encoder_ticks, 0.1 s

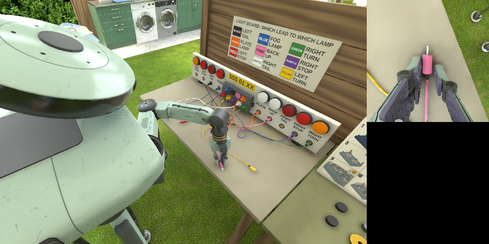R joints -67 84 78 135 -99 -92 47, 565 -44 841, 0 -21 -98, -91 41 -8, 19. Torso joints 613. Base. Camera 136 -345 1559, 43 60 -68, 81 -59 -1
1286,3003,2940,3578,926,1005,2582,19,613,0,0,2048

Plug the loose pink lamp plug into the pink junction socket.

1286,3001,2942,3579,930,1008,2583,0,613,0,0,2048
